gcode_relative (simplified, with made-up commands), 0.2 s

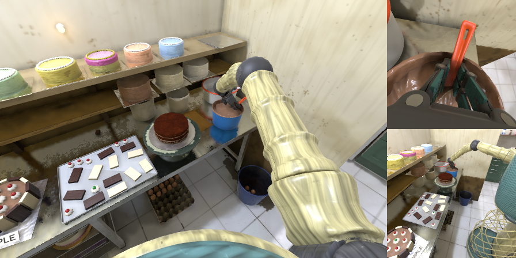R 953 -627 940, 1 -63 -78, -100 -3 2, 17. Base. Camera 129 -28 1641, 69 -23 -69, -32 -95 0

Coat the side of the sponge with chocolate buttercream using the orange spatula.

G91 G1 X6.0 Y-4.1 Z14.2 A-4.4 B-0.1 C4.8 S0.2
